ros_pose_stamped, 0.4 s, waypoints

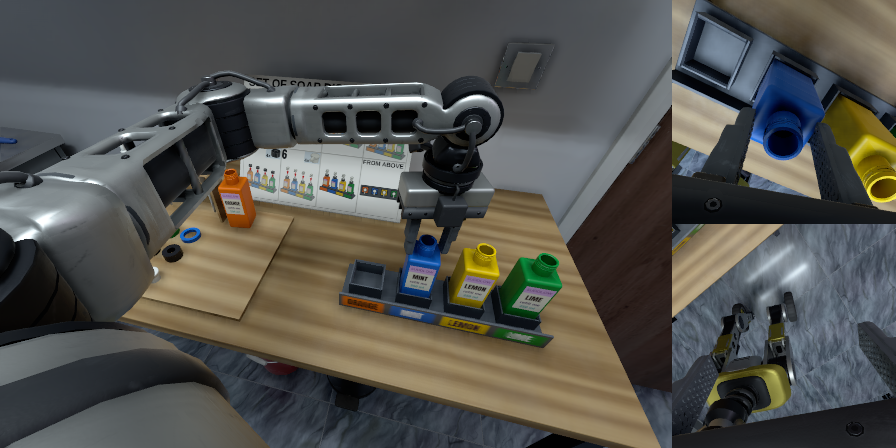R 310 -211 444, 0 0 -100, 0 -100 0, 110. L 447 128 137, -1 0 -100, 62 -78 -1, 45. Base. Head 37 42. Camera 107 50 469, 59 45 -67, 60 -80 0
right_pose: {position: {x: 0.3097, y: -0.2114, z: 0.4440}, orientation: {x: -1.000, y: 0.000, z: 0.000, w: 0.000}}
right_gripper: {position: 0.1100}
left_pose: {position: {x: 0.4471, y: 0.1280, z: 0.1372}, orientation: {x: -0.944, y: -0.329, z: 0.003, w: 0.002}}
left_gripper: {position: 0.0445}
base: {forward: 0.0000, left: 0.0000, turn_left: 0.000}
head: {pan: 0.645, tilt: 0.735}

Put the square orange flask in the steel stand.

right_pose: {position: {x: 0.3099, y: -0.2117, z: 0.4442}, orientation: {x: -1.000, y: 0.000, z: 0.000, w: 0.000}}
left_pose: {position: {x: 0.4459, y: 0.1379, z: 0.1733}, orientation: {x: -0.944, y: -0.329, z: 0.003, w: 0.002}}
base: {forward: -0.0002, left: 0.0000, turn_left: 0.000}
head: {pan: 0.643, tilt: 0.733}
